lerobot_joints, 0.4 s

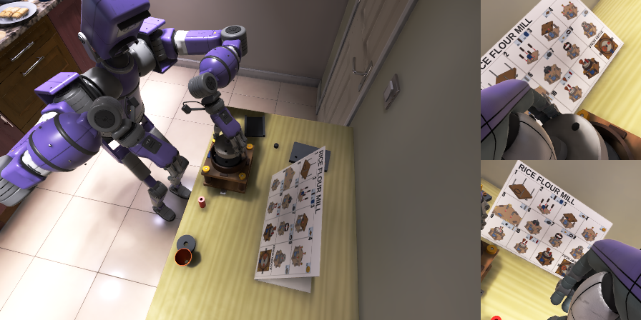R joints 138 67 -80 123 86 -85 47, 458 -215 1162, 1 0 -100, 98 18 1, 14, tips 15 33 125, 21 61 125, 4 61 125, -13 61 122. L joints 124 29 -86 113 63 -84 76, 508 4 1055, 0 -1 -100, -99 15 0, 92, tips 15 7 124, 21 -99 126, 4 -100 125, -12 -97 122. Torso joints 425. Base. Camera 816 -452 1786, -27 48 -83, 86 50 1
{"right_j1.pos": 138.1, "right_j2.pos": 66.9, "right_j3.pos": -80.0, "right_j4.pos": 122.5, "right_j5.pos": 86.3, "right_j6.pos": -84.6, "right_j7.pos": 46.9, "right_grip.pos": 14, "right_thumb_x.pos": 15.3, "right_thumb_y.pos": 32.6, "right_thumb_z.pos": 124.6, "right_index_x.pos": 21.1, "right_index_y.pos": 61.3, "right_index_z.pos": 125.4, "right_middle_x.pos": 4.4, "right_middle_y.pos": 61.4, "right_middle_z.pos": 125.4, "right_ring_x.pos": -12.7, "right_ring_y.pos": 61.3, "right_ring_z.pos": 121.6, "left_j1.pos": 123.8, "left_j2.pos": 29.1, "left_j3.pos": -86.4, "left_j4.pos": 113.0, "left_j5.pos": 62.9, "left_j6.pos": -84.3, "left_j7.pos": 76.2, "left_grip.pos": 96, "left_thumb_x.pos": 14.7, "left_thumb_y.pos": 7.5, "left_thumb_z.pos": 124.4, "left_index_x.pos": 21.2, "left_index_y.pos": -99.0, "left_index_z.pos": 125.5, "left_middle_x.pos": 4.3, "left_middle_y.pos": -100.3, "left_middle_z.pos": 125.3, "left_ring_x.pos": -12.0, "left_ring_y.pos": -96.7, "left_ring_z.pos": 122.1, "t1.pos": 424.8, "forward.pos": 0.0, "left.pos": 0.0, "turn_left.pos": 0.0}

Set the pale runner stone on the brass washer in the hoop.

{"right_j1.pos": 138.1, "right_j2.pos": 67.0, "right_j3.pos": -80.0, "right_j4.pos": 122.6, "right_j5.pos": 86.3, "right_j6.pos": -84.6, "right_j7.pos": 47.0, "right_grip.pos": 14, "right_thumb_x.pos": 15.2, "right_thumb_y.pos": 32.7, "right_thumb_z.pos": 124.6, "right_index_x.pos": 21.2, "right_index_y.pos": 61.4, "right_index_z.pos": 125.3, "right_middle_x.pos": 4.4, "right_middle_y.pos": 61.3, "right_middle_z.pos": 125.4, "right_ring_x.pos": -12.7, "right_ring_y.pos": 61.0, "right_ring_z.pos": 121.9, "left_j1.pos": 123.1, "left_j2.pos": 29.1, "left_j3.pos": -86.8, "left_j4.pos": 113.3, "left_j5.pos": 62.1, "left_j6.pos": -84.1, "left_j7.pos": 76.6, "left_grip.pos": 80, "left_thumb_x.pos": 15.4, "left_thumb_y.pos": -41.3, "left_thumb_z.pos": 124.3, "left_index_x.pos": 19.5, "left_index_y.pos": -72.6, "left_index_z.pos": 127.4, "left_middle_x.pos": 4.6, "left_middle_y.pos": -83.4, "left_middle_z.pos": 124.5, "left_ring_x.pos": -10.8, "left_ring_y.pos": -88.7, "left_ring_z.pos": 122.5, "t1.pos": 424.9, "forward.pos": 0.1, "left.pos": 0.0, "turn_left.pos": 0.0}
